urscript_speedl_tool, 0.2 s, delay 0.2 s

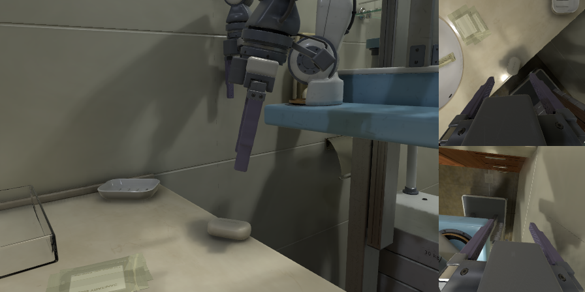R 54 43 880, 0 100 0, -56 0 83, 80. L 30 110 487, -22 97 6, 6 -5 100, 80. Camera 248, -1 20 98, 100 3 0

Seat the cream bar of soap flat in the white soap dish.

speedl(in_tool([0.000, 0.000, 0.000, 0.00, 0.00, 0.00]), a=5) # right
rq_move(0) # right
speedl(in_tool([-0.004, 0.010, 0.105, -0.06, 0.14, 0.43]), a=5) # left
rq_move(0) # left
